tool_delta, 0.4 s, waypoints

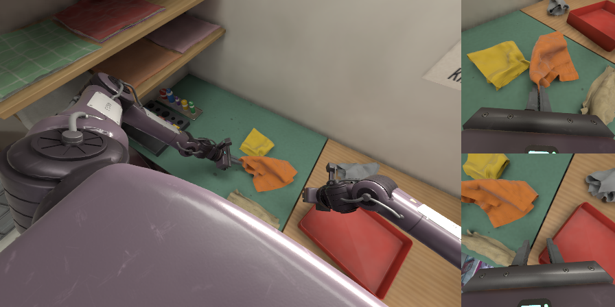R 295 669 211, 3 95 31, 100 -1 -8, 35. L 36 759 401, 72 69 7, 9 0 -100, 2. Base. Head 35 59. Camera 835, 0 86 51, 100 0 0

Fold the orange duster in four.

R506494506500500500500 L488493497500499500501 B500500500
